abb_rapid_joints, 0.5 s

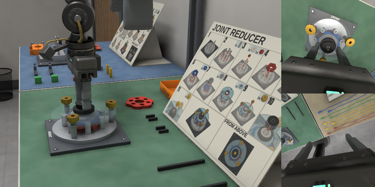R joints 143 32 -131 90 -84 42 134, 517 -350 370, 0 0 -100, 0 -100 0, 110. L joints 109 19 -120 114 -61 7 17, 466 151 92, 0 1 -100, -24 97 1, 56. Torso joints 746. Base. Camera 480 -656 398, 15 93 -34, 99 -16 1
T_ROB_R: MoveAbsJ [142.9,32.4,-131.4,90.2,-83.8,42.4,133.7], vmax, fine, tool0;
T_ROB_R: g_MoveTo 110.0;
T_ROB_L: MoveAbsJ [108.9,18.5,-120.3,114.4,-61.4,7.1,16.7], vmax, fine, tool0;
T_ROB_L: g_MoveTo 55.9;
Set_torso [745.7];
Set_base [0.0,0.0,0.0];

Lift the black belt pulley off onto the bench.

T_ROB_R: MoveAbsJ [142.9,32.4,-131.4,90.2,-83.8,42.3,133.8], vmax, fine, tool0;
T_ROB_L: MoveAbsJ [108.7,18.4,-121.3,114.3,-60.2,6.4,16.6], vmax, fine, tool0;
T_ROB_L: g_MoveTo 30.3;
